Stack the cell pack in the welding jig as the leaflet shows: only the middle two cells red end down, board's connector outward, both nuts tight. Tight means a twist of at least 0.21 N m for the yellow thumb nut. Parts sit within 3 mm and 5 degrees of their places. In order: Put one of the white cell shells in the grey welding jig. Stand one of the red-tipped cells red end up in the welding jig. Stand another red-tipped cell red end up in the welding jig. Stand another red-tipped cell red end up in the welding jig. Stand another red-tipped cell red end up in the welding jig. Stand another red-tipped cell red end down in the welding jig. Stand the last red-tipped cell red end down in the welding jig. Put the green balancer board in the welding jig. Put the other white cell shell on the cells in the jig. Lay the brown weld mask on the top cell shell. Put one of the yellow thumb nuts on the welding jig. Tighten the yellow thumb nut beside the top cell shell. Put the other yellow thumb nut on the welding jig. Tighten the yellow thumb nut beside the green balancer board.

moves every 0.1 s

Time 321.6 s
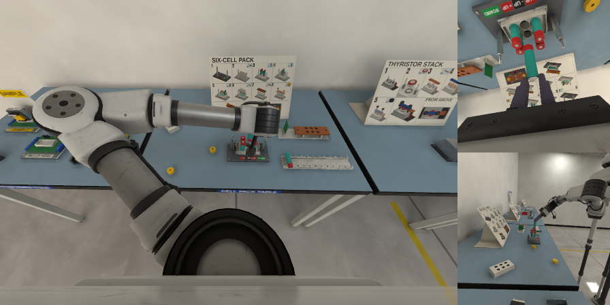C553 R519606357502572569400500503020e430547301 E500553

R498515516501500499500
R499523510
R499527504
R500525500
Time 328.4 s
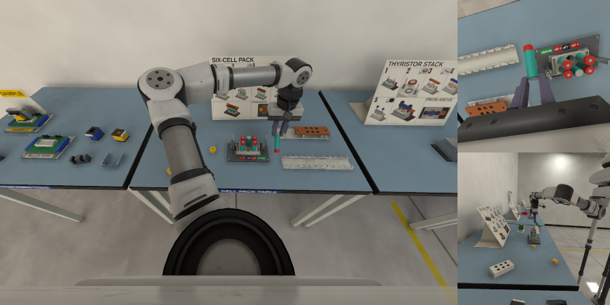C553 R543612353500600496400500502020e461550325 E500553

R470470503526500500500e460483473
R471473503526500500500e461493474
R471478503527500500500e462502475
R471486504527500500500e465503474
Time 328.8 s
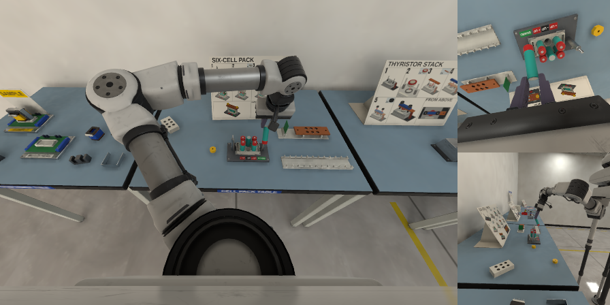C553 R530602354500594534400500502020e445546314 E500553

R472495504527500499500
R474505503525500500500
R478511502522500500500
R484511501517500500500
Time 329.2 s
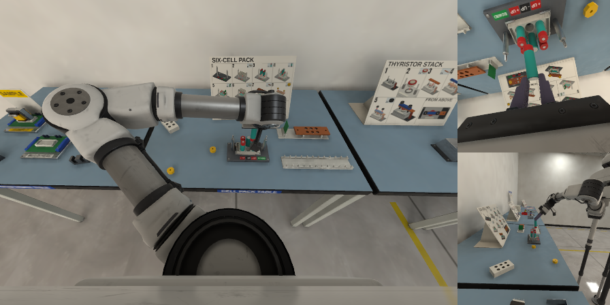C553 R520604356501577564400500501020e432547303 E500553

R490508500511500500500
R495504500505500500500
hold
R500501500
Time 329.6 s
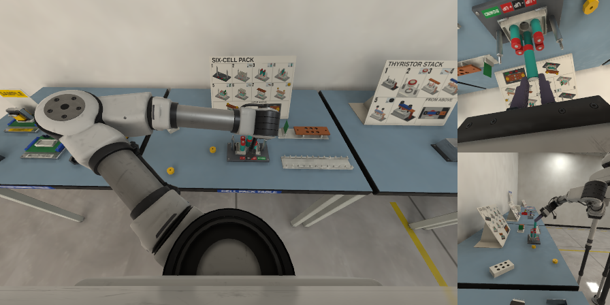C553 R518605356501572569400500501020e430549301 E500553

R501500500500500500500
R500501500
R500506499501500500500
R500513499
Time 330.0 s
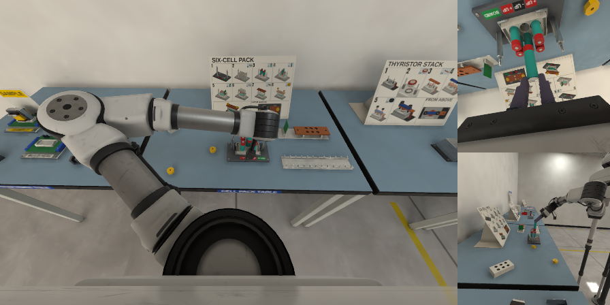C553 R518607356501571570400500501020e430549301 E500553

R500521499501500499500
R500527500
R500527500
R500523500
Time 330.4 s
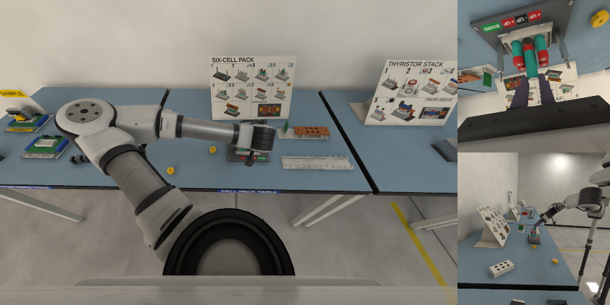C553 R518618356501571570400501501020e430555304 E500553

R500516499
R500512499
R500508500
R500507500
